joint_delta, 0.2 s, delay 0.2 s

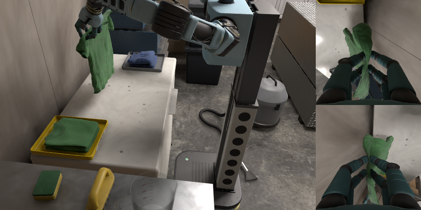R joints 133 40 -123 88 -60 54 34, 606 -147 395, 47 34 -81, -87 1 -49, 0, tips 18 -6 133, 19 9 133, -19 6 133, -19 -10 133. L joints 126 46 -113 88 -67 60 33, 606 176 393, 46 -34 -82, 87 1 49, 0, tips 19 8 132, 19 -7 132, -19 -11 131, -19 3 131. Torso joints 785. Base. Camera 193 1132 764, 10 -80 -59, -99 -13 1

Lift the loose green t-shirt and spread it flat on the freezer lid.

R440470503440489458462500t500532478i500457464m500456462r500545464 L449466495441492452462500t500470480i500542465m500539471r500461466 B500500500
